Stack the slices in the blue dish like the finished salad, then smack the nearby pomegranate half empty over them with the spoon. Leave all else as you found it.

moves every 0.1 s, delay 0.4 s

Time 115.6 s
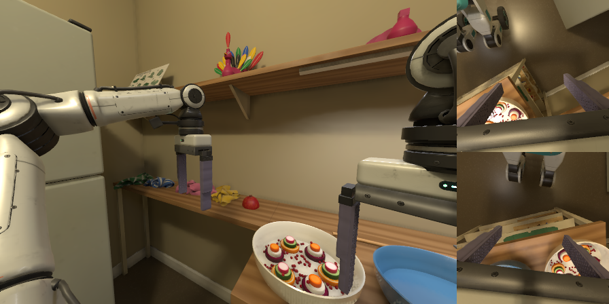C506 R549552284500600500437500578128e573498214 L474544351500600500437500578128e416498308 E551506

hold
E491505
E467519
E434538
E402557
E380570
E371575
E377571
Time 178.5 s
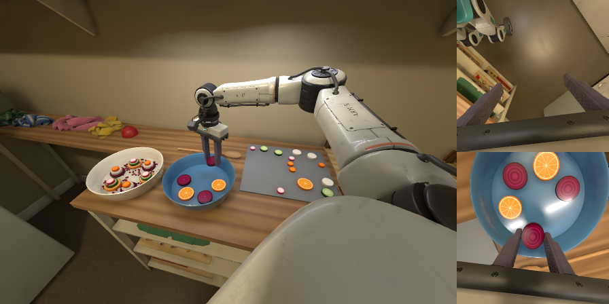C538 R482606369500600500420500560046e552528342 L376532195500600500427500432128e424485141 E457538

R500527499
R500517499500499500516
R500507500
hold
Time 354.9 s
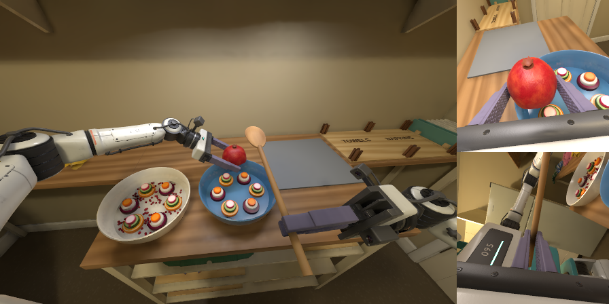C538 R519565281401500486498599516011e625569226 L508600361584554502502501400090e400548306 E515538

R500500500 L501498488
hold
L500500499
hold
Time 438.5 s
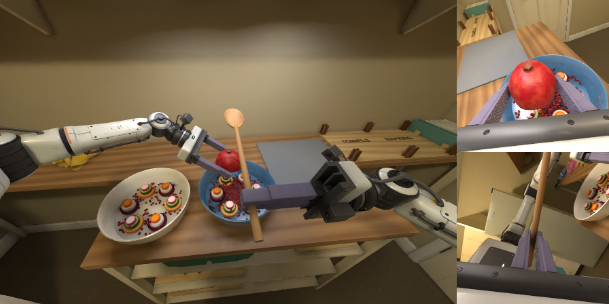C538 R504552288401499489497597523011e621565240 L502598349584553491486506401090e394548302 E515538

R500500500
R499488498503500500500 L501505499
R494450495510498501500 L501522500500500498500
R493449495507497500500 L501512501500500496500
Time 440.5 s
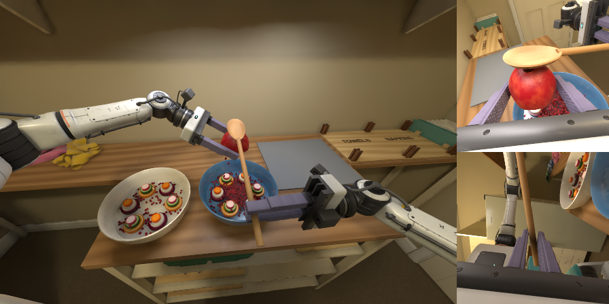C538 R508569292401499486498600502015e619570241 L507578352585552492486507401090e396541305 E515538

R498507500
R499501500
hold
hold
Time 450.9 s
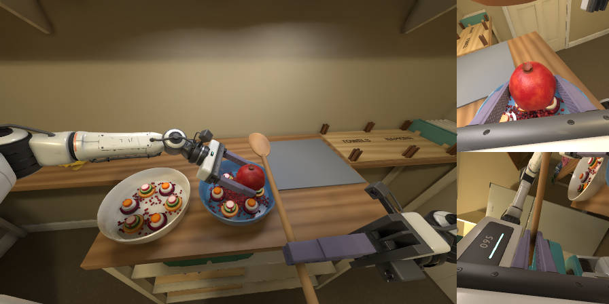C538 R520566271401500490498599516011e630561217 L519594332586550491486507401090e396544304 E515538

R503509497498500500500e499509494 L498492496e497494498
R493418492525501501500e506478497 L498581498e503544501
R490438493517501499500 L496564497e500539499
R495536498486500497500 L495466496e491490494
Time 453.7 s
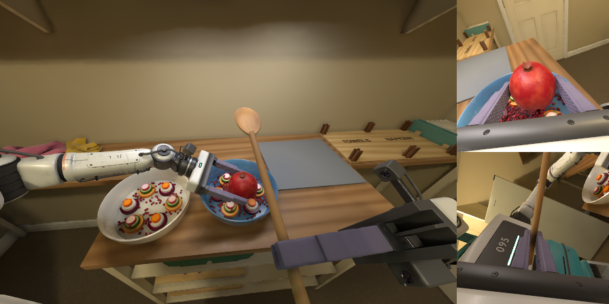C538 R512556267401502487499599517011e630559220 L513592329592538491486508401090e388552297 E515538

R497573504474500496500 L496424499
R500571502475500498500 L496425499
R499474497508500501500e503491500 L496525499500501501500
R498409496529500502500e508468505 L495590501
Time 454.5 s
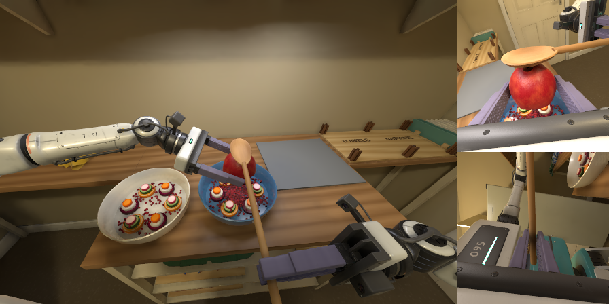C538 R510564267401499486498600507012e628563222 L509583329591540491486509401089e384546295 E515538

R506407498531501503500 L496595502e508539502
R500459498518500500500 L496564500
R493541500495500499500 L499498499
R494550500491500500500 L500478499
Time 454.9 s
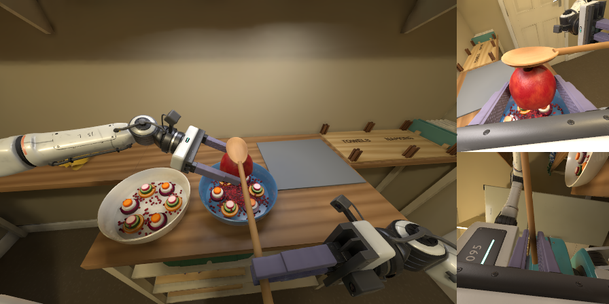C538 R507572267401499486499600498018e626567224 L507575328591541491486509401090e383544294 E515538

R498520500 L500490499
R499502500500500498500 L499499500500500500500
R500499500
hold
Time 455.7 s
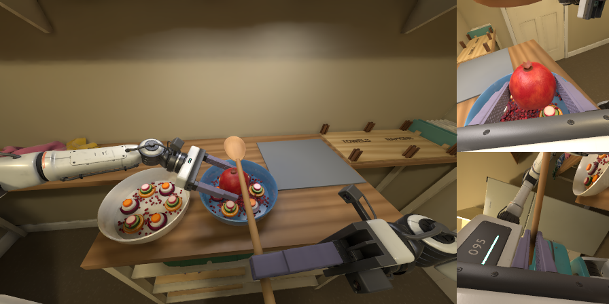C538 R506566267401501486499599515011e627565224 L506594329591539491486509401090e384551293 E515538

R538500520e505489493 L501468501500500497500
R536501528500501500500 L502462503499501492500
R529501536 L502460506497501487500
R519501544499502500500 L503460509495501483500
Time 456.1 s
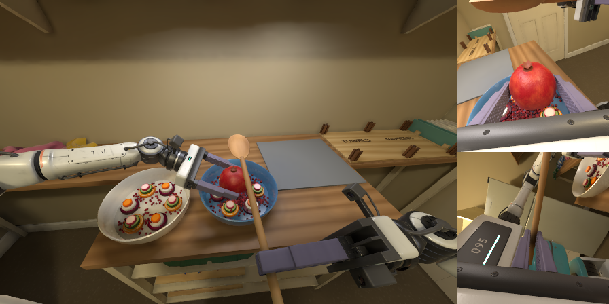C538 R510566269401500486498599516011e628565222 L506591329591539491486509401090e384550293 E515538

R510502551499503500500 L504460509495501481500
R506503553499503500500 L503459509495501480500e505514502
R506503553499503500500 L503459510495501479500e507513504
R506503553499503500500 L502459511495500479500
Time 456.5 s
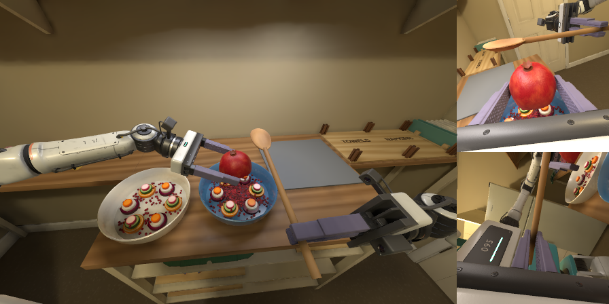C538 R525566281401501487499599515011e628563224 L507575330595529489486508401090e383549293 E515538

R506503553499504500500 L502459510495500480500
R505502553499504500500 L501460510496501481500
R505502550499503500500 L501463509496501481500
R504503540499503499500 L500472507496500485500
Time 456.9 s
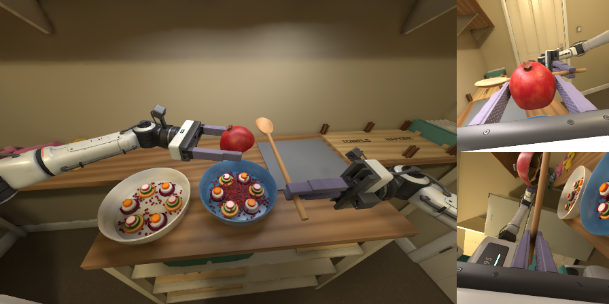C538 R530568304400500491499599513011e622566239 L508557334599498486486504401090e385555294 E515538

R502502527 L500481505497500491500
R501500513500501500500 L501490501499500495500
L501497500
L500500500
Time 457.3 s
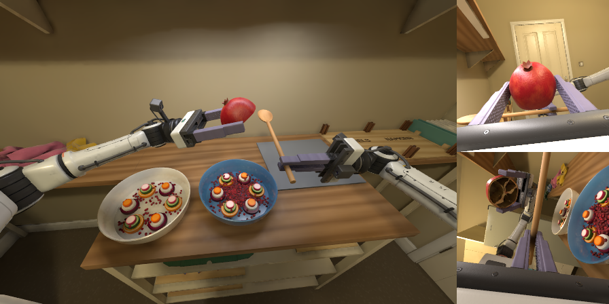C538 R532568327400500495499599511011e611566256 L509539339594468486486502401090e391562296 E515538

hold
L499500500500500501500
R501500494 L493504503500499505500
R502499486501500500500 L486508506500496510500
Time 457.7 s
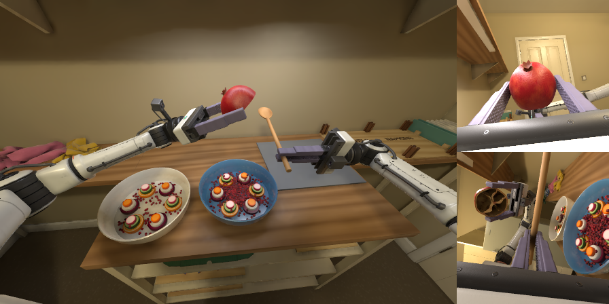C538 R533569334400500496500599510011e606565261 L509534340590459487486500401090e393565297 E515538

R503498474501499500500e519500480 L477512510501494517500
R504497464501497500500e523498473 L469516514500492522500
R505497460502497501500 L463518517499489523500
R505498458502497501500 L461518518498487522500
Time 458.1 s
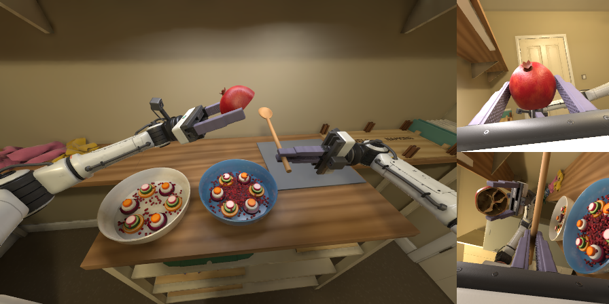C538 R533569333400500496500599510011e607565260 L508535341592462488487500401090e392564296 E515538

R506497458501497500500 L460518519497486520500
R506498458501497500500 L458518520496485519500
R505498458502497500500 L456519521494483517500
R505497458502497501500 L454519521494481515500
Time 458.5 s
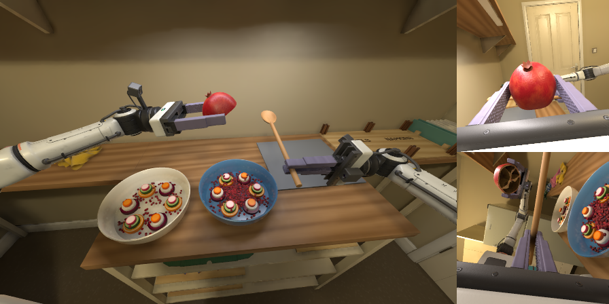C538 R535568319400500494499599512011e616566249 L495542347600491501500498400090e379551288 E515538

R505497459501497501500 L452518521494479513500
R505498461501497500500 L451517522493478511500
R504498469 L450517522493477509500
R503499480501498500500 L448518522494477507500
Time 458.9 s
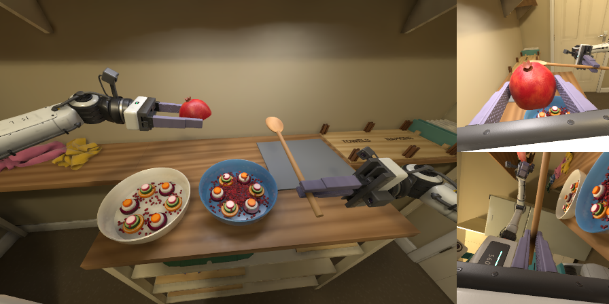C538 R537567300400500491499599514011e624564234 L476550356595521524525495403090e371543277 E515538

R501499490 L447517523495476504500
R500500497 L448517522495476502500
L448516521496476501500
L447516521497476500500
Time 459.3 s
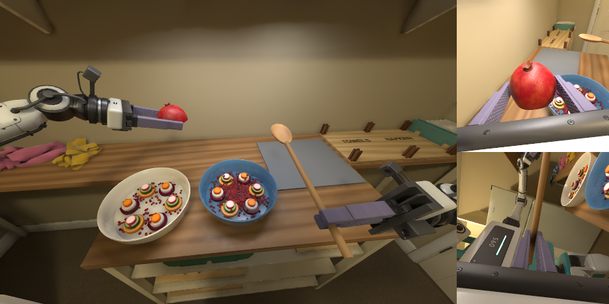C538 R539566284401500488498599515011e629561220 L454558365577540550557493418090e366540266 E515538

L448516520498477498500
L448518520498478498500
L449521519498479498500e499503500
Re500498501 L450523518499480498500e500504502
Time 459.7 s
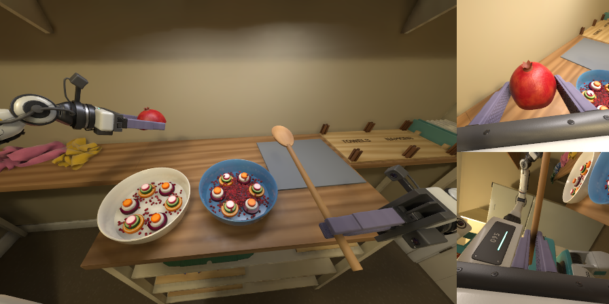C538 R539566281401500487498599516011e630560219 L431566375553547570582490444090e364539259 E515538

L451523518500481499500e501503505
L451523517501482500500
L452526516501484501500
L452526517501485502500
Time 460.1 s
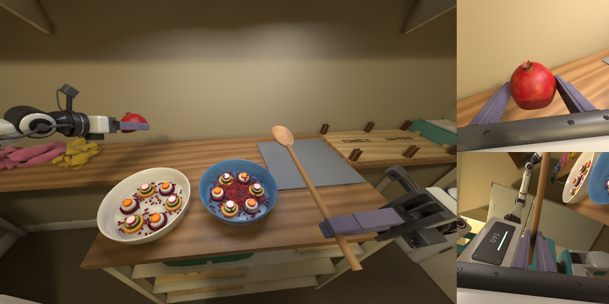C538 R539566281401500487498599516011e630560219 L408574384529548583596486475090e363539257 E515538

L452526516501486504500
L453525516501488505500
L454526515500490507500
L456526514500491509500
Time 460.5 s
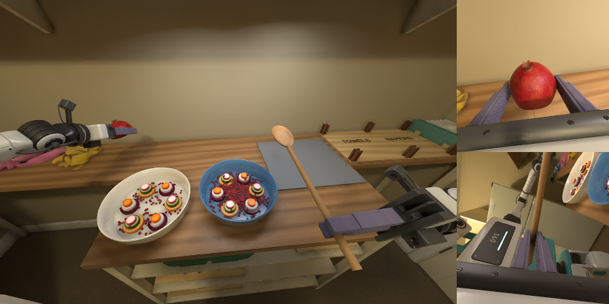C538 R539566281401500487498599516011e630560219 L386585392506547588599486501090e364541260 E515538

L471524509500494507500
L487521504
L494519502500499502500
L496518502
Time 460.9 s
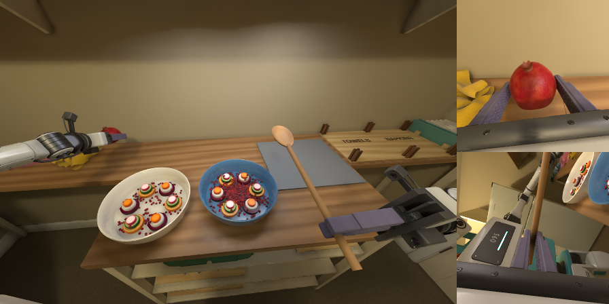C538 R539566281401500487498599516011e630560219 L365596399487546588598493519090e367543268 E515538

L497518502500499501500e504513504
L499518501e504518501
L499518499e503522498
L498516499e503523497
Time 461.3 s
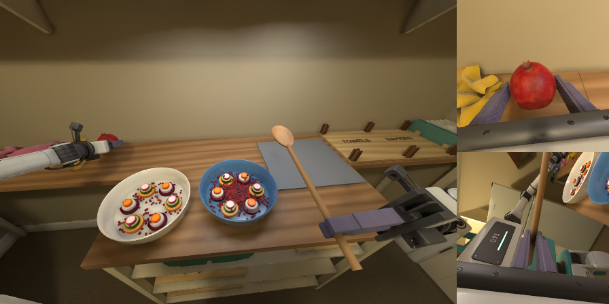C538 R539566281401500487498599516011e630560219 L357606402479545587597500524090e369547274 E515538

L500513500e503519498
L500509500500500500518e503513499
L500504500
hold
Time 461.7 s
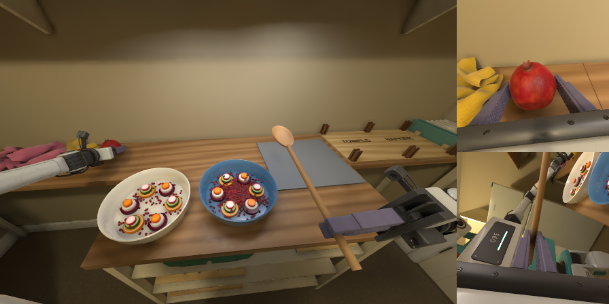C538 R539566281401500487498599516011e630560219 L356615402478545586597501525090e371555274 E515538

hold
hold
hold
hold
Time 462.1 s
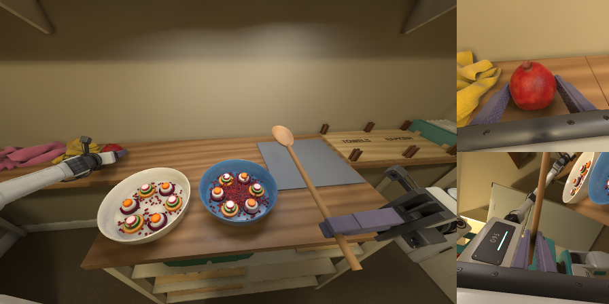C538 R539566281401500487498599516011e630560219 L356619402478545586597501525090e372561274 E515538

hold
R494500502 L500493497
R486501505499500500500 L501485493e493492491
R476502508 L503475489
R467503511499500500500 L505467485499500500496
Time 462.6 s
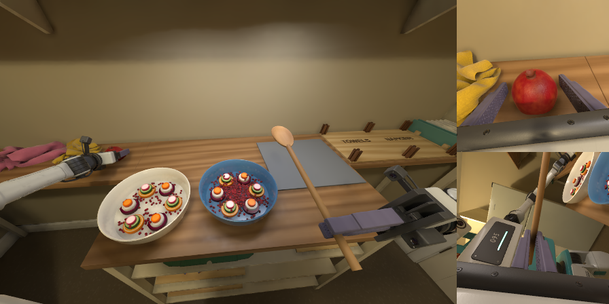C538 R539566281401500487498599516011e630560219 L356619402478545586597501525108e372561274 E515538

R463504512498500500500 L511463484497500499500
R462504512497501500500 L518464484495500498500
R462504513 L526464484492501498496
R462504513498501500500 L533465483489501497500
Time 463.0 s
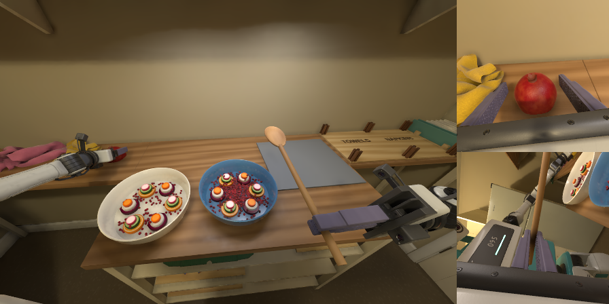C538 R533567283401500486498599515011e628562223 L356613399478545586597501525108e369557270 E515538

R461504513498500500500e485507528 L538466483487501496496
R461503513498500500500 L539466483486502496500
R462504513498501500500 L539466483486502496496
R462504513498501500500 L539466483487502496500
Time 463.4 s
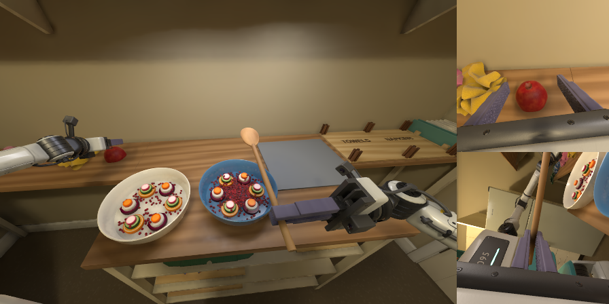C538 R516569289401499486498599511011e623568234 L364596392479552583597501525100e365543264 E515538

R462504513497501500500 L539465483487502497496
R461504514 L538465483487502497500
R462504514498500500500 L538466483487501497496
R462504513498500500500 L539468483487501497500
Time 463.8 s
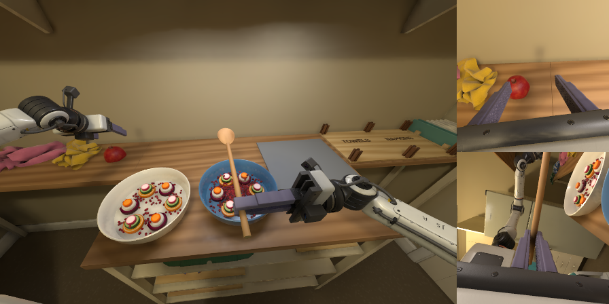C538 R499570294401499486498600507011e615571247 L381581384483568571597500523092e366542266 E515538

R463504512498501500500 L544476481486502497496e529492539
R465503511498501499500 L547485479486502497500e524483530
R474502509 L549494478487501497496e519480522
R483502506499501500500 L551500477487501498500e516476518
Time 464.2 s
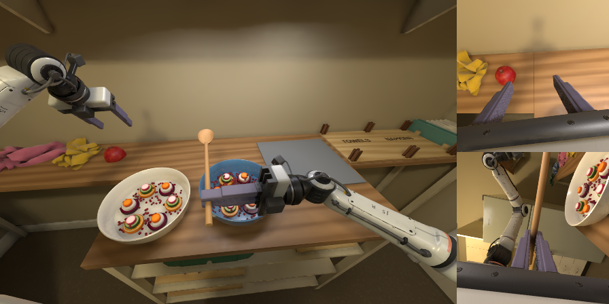C538 R482572300401498486497600503011e603575259 L397566376488581557598500520084e374550281 E515538

R492502503e495502503 L552502476487501498496e515472514
L552502476487501497500e517472513
L551502476487501497496e521473514
L551501476487502497500e523478514
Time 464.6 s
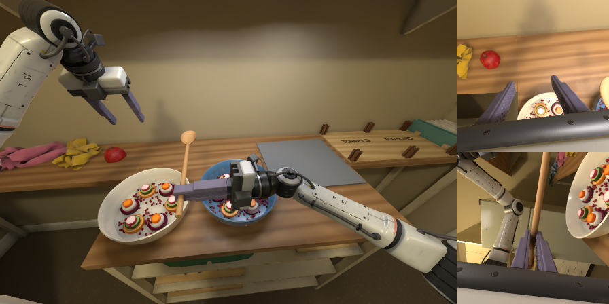C538 R467574305401498486498600501011e592576267 L417559366493592540598500518076e385545295 E515538

L551501476487502497496e526479514
L548502477487501497500e525478511
L537501482490501498496e520481507
L525500488494501498500e514486504
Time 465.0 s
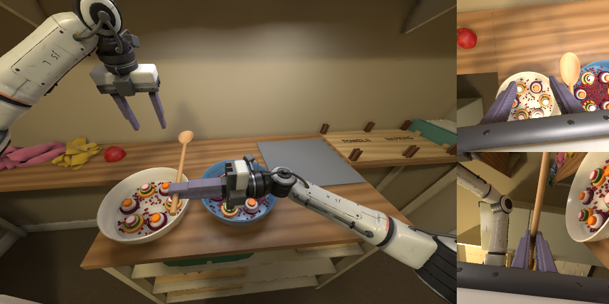C538 R465573306401498487498600500011e590576268 L440559356496598521599501516068e393532301 E515538

L512500494497500498496e505495501
L503500499499500499500e501499500
L500501500500500500496
hold
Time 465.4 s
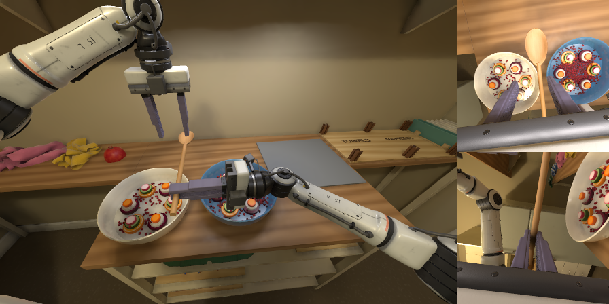C538 R465574306401498487498600500011e590576268 L460560346499600503599501514060e403523306 E515538

L500500500500500500496
hold
L500502500500501500485
L500510500e496500498
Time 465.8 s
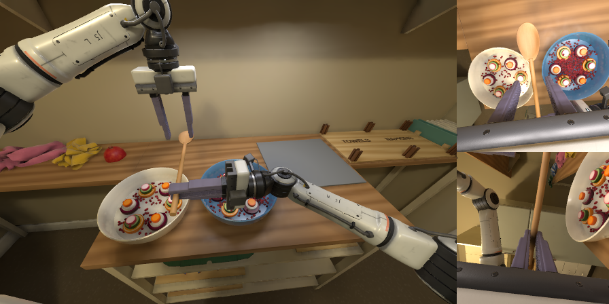C538 R465574306401498487498600500011e590576268 L463560344500600500599500514052e405521306 E515538

L500520500500501500500e493499496
L500528500e491500495
L500531500500501499500e492504497
L500523500e494504498
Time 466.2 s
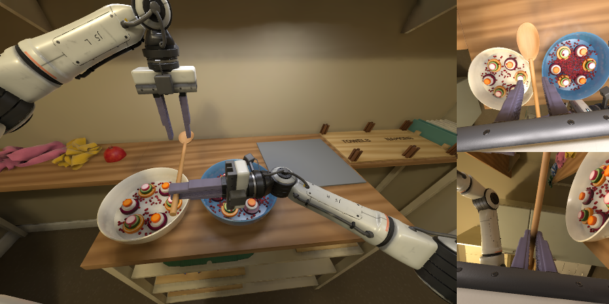C538 R465574306401498487498600500011e590576268 L464560344500600500599500514033e405521307 E515538

L500514500500500500466e498504500
L500506500
hold
hold
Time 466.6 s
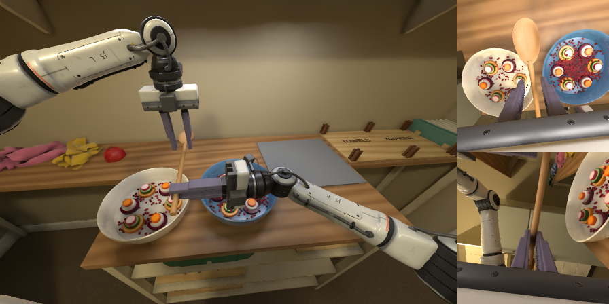C538 R465574306401498487498600500011e590576268 L464572344500600500599500512033e402522305 E515538

hold
hold
R500500500500499500529
hold
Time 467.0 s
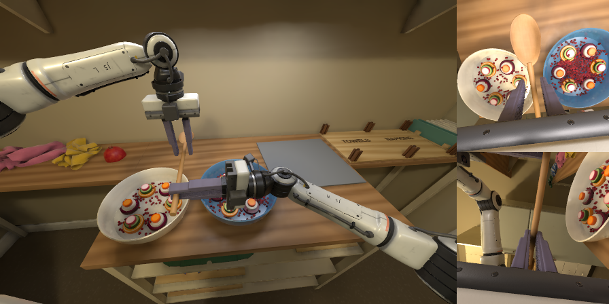C538 R465574306401498487498600500011e590576268 L463575344500600500599500512021e401523305 E515538

hold
L501500499
hold
hold
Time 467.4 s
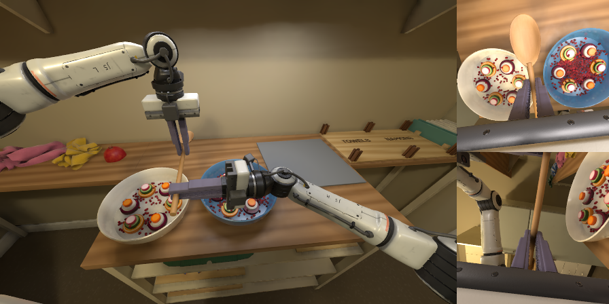C538 R465574306401498486498600500011e590576268 L463575344500600500599500513011e401523305 E515538

R501500501
R507500501
R514500502500500500524 L500500501
R525499502 L499499506
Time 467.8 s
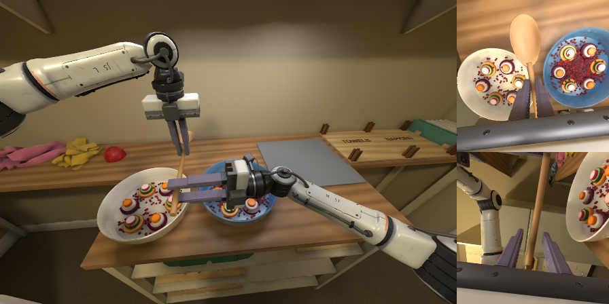C538 R465574306401498486498600500040e590576268 L464575344500600500599500512011e401523305 E515538

R535497502500500500540 L498497512
R543492499500500500540 L498496520500501500500
R547487496500500500540 L499496526500502500500
R548485494500500500540 L505498526500507500500
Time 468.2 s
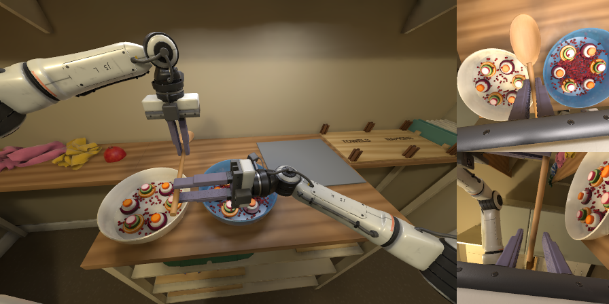C538 R469573306401498486498600500040e592576267 L464575345500600500599500512011e401523305 E515538

R546484494500500500537 L511501523501513500500
R536487495 L517504518501519500500
R524491496 L522507515501523500500
R511496498 L524509514501525500500
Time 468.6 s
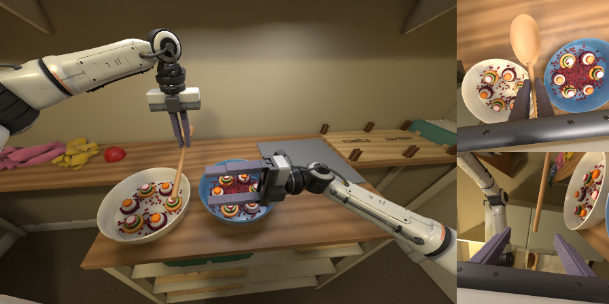C538 R489569305401498487498600500101e604573259 L463574354500600499600500509011e405523307 E515538

L525509514501526500500
L524508513501525499500
L522507512501523499500
R500500500 L517506509500517500500
